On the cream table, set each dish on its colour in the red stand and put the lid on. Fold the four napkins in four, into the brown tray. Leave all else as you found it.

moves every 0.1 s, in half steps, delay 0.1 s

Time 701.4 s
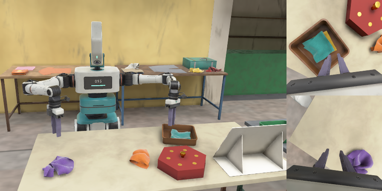C517 R378676599499600500568500427045e323619648 L552675646497598481440483422030e551618733

L469496469492532500504
L469496469492530500500
L471496469490530498504
L469496469487530498500e498494489
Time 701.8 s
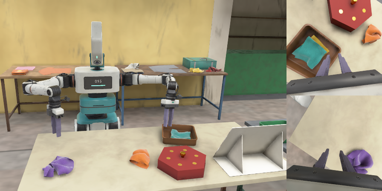C517 R378676599499600500568500427045e323619648 L545674639493597476423479439038e550618730

L469498469487530498503
L470502468489530497500
L472508466487528495500
L470514465483526494500
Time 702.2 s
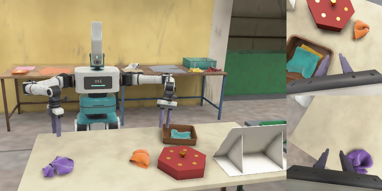C517 R378676599499600500568500427045e323619648 L538675632489594469411477460041e550618727

L470518465479526492504
L470520462479526492500
L472520464481524491500
L470520462481524491500
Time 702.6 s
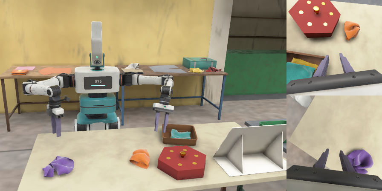C517 R378676599499600500568500427045e323619648 L532679624488590458404479482045e550620727

L469518463479524492504
L469520463479524492500
L470520462481526491500
L469518463481526491500
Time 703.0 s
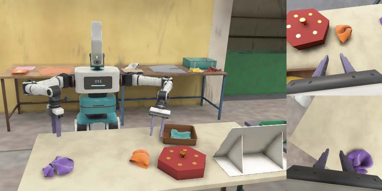C517 R378676599499600500568500427045e323619648 L525684615484584447401484504049e549623725

L470518465479524492504
L470520465480524494500e496508487
L469520463482524492500e494508481
L470518465481524491500
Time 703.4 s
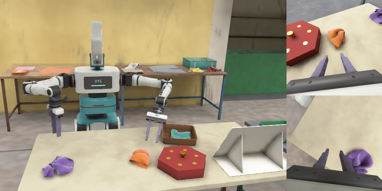C517 R378676599499600500568500427045e323619648 L518688607478576439403492524053e548626721

L473518471482522492500
L480510478487516495500
L488506487492510497503
L493502493
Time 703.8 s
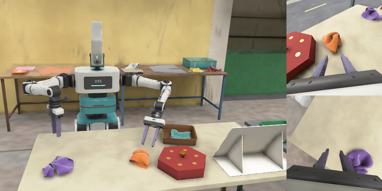C517 R378676599499600500568500427045e323619648 L513691602474571435407500537053e547629719

hold
hold
hold
hold
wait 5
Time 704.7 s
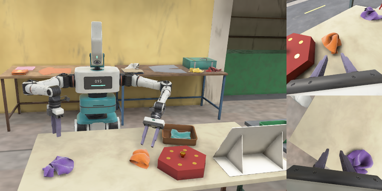C517 R378676599499600500568500427045e323619648 L513691602473571434407500537056e547629718

L497502497
L495506491500500500497
L491510481
L487512474
L484514471
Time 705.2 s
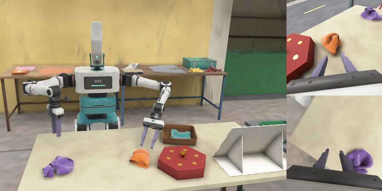C517 R378676599499600500568500427045e323619648 L512692599473571434407500537056e545630715

L487516471499500499497
L488516473
L490516477
L492516483
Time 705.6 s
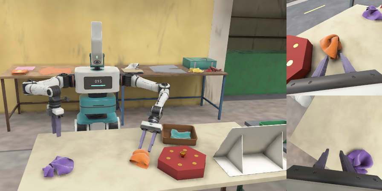C517 R378676599499600500568500427045e323619648 L509696593473570434407500538050e542633709

L495514486
L496510490
L499506493
hold
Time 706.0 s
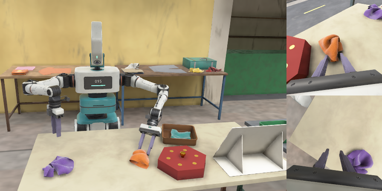C517 R378676599499600500568500427045e323619648 L508698590474571434407500537050e541634706

L500502500
hold
hold
hold
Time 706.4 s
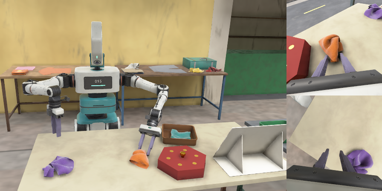C517 R378676599499600500568500427045e323619648 L508699590474570434407500537050e541634706

hold
L500500500501500499460
L500500500501500499460
L500500500500500500460
L500500500
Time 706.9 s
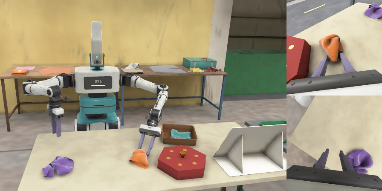C517 R378676599499600500568500427045e323619648 L507699590474571435407501537050e540634706

hold
L500500500500500500469
hold
L500500500
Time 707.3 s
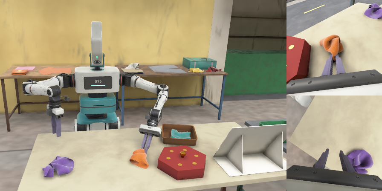C517 R378676599499600500568500427045e323619648 L507699590474571434407500537012e541634706

hold
hold
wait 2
L499496501
L497488506
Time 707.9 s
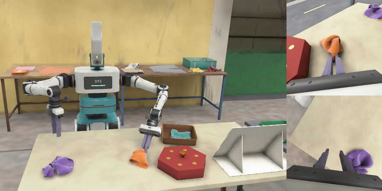C517 R378676599499600500568500427045e323619648 L507698590474571434407500537010e541634706

L493478510
L491470514
L488464517
L488462517e511476517
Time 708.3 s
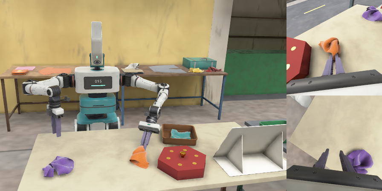C517 R378676599499600500568500427045e323619648 L506692593474571434407501537009e543631709

L487456518e509472513
L485452519
L481444518
L480436516
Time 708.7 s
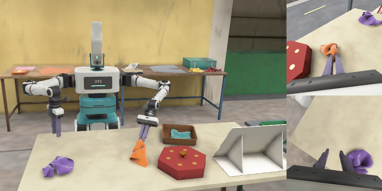C517 R378676599499600500568500427045e323620648 L502681597474571434407501537009e544625712

L478432518
L477432519
L477430519500500503500
L478430518e503472509
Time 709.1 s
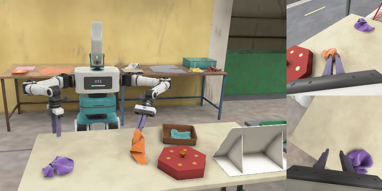C517 R378676599499600500568500427045e323620648 L497666601474571434407500537009e546620714

L478430518e501470507
L475432520e498468504
L472436523e498474504
L469436523
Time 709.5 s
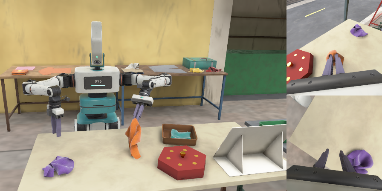C517 R378676599499600500568500427045e323619648 L492651606474570434407500537009e545614716

L467438526
L464440528
L462440530
L464440528
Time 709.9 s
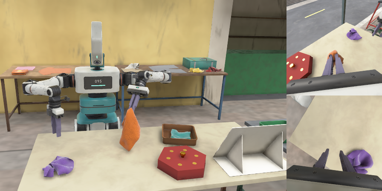C517 R378676599499600500568500427045e323619648 L484638612473570434407500537009e545609715

L465440530
L465440530e490466498
L464440528e487460498
L464440528e486466494
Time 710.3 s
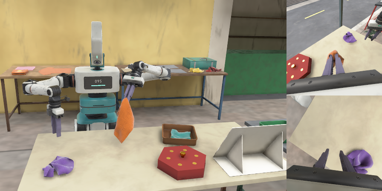C517 R378676599499600500568500427045e323619648 L476624618473570434407500537009e542601715

L465442530e485470492
L465442530e483466494
L465440530
L463440531
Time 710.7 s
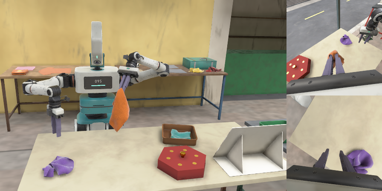C517 R378676599499600500568500427045e323619648 L469611625473570434407500537009e539594714

L465444527
L469448523
L477462519
L485476514
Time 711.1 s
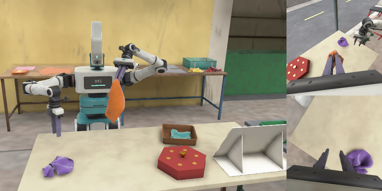C517 R378676599499600500568500427045e323619648 L462600630473571434407500537009e535588712

L494490505
hold
hold
hold
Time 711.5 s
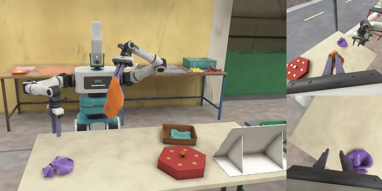C517 R378676599499600500568500427045e323619648 L461599631473570434407500537009e534587712

hold
L500500500
hold
hold
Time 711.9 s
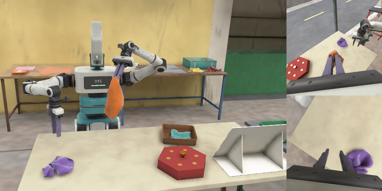C517 R378676599499600500568500427045e323619648 L461599631473570434407500537009e534587712

hold
hold
hold
hold
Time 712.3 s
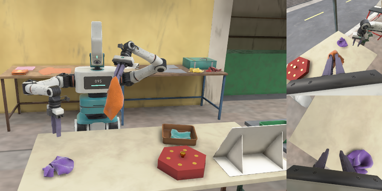C517 R378676599499600500568500427045e323619648 L461599631473570434407500537009e534587712

hold
hold
hold
hold
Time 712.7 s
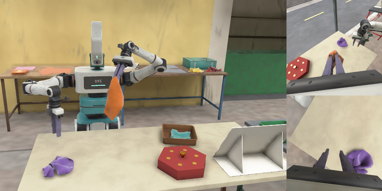C517 R378676599499600500568500427045e323619648 L461599631473570434407500537009e534587712

hold
hold
hold
hold
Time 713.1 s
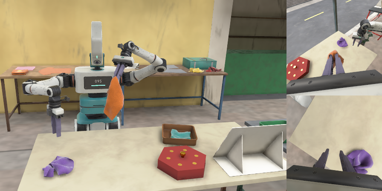C517 R378676599499600500568500427045e323619648 L461599631473570434407500537009e534587712

hold
hold
hold
hold
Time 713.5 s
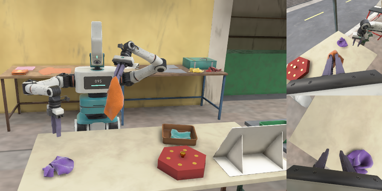C517 R378676599499600500568500427045e323619648 L461599631473570434407500537009e534587712

hold
hold
hold
hold
hold
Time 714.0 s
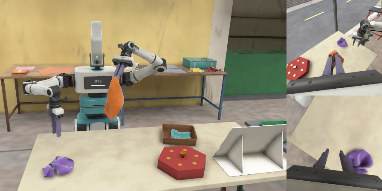C517 R378676599499600500568500427045e323619648 L461599631473570434407500537009e534587712

hold
hold
R503496503500502497500 L499500499
R508494506500506492497 L499500496500496500500
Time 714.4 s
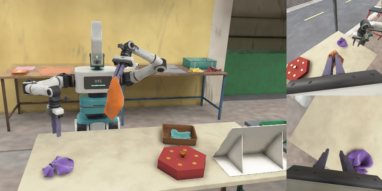C517 R379676599500600500568500426045e322619648 L461599631473570434407500537009e534587712

R515488510501512486500 L499502493500492500500
R521484514501518480500 L499502490500490500500
R525480515501520477500 L499504487500490500500
R528478518499522476500 L499504487500488500500
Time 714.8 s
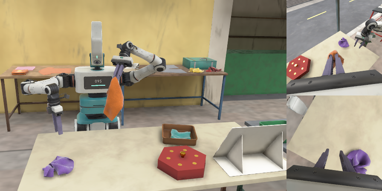C517 R383672602514599499558491419045e318620650 L461599629478571433405499531009e532585711

R528478518501522477500 L499504487499488499500
R526478517502522476500 L499504487499488499500
R526478517501522475497 L501504486500488500500e486486497
R526476517501522475495 L499504487500488500500
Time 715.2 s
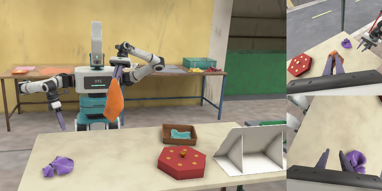C517 R389667605531595495540483410039e311622655 L461601626485571431402500522009e530583709

R526476517499522476500 L498502489500488500500
R526476517501522477500 L499504487500488500500
R525478515502522476500 L499504487500488500500
R526478514501522475500 L499504487500488500500
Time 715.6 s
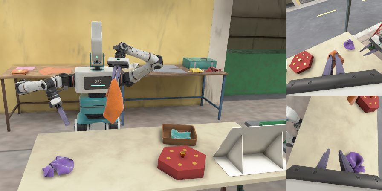C517 R394662609546588489521478405037e305623660 L460601623491571430401500513009e526581707

R531476515501520475500 L499504487500488500500
R538476514502518473497 L499504487500488500500
R546478514504516472500 L499504487500490500500
R552478512504516472496 L499504487500490500500
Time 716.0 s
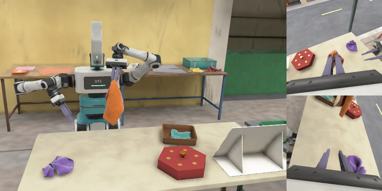C517 R403657612561578483502477403037e301625664 L460602620497571429400500504009e523579705

R555480512504516472500e493500507 L500504489500488500500
R558480512505514470500e498504504 L500504489499488499500
R558478512505514470500 L498504489499488499500
R558478512504514472500 L498504489500488500500
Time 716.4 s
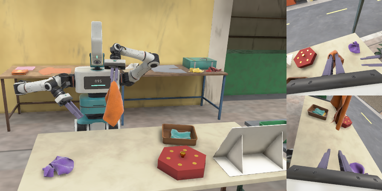C517 R415652615574564478486482403033e301626664 L460603618504571429400501495009e519576703

R555478512504514472500 L499506487500488500500
R555478512505514470497 L499504487499488501500
R555478512505514470500 L498504489500488500500
R555478512504514472500 L500504489500488500500
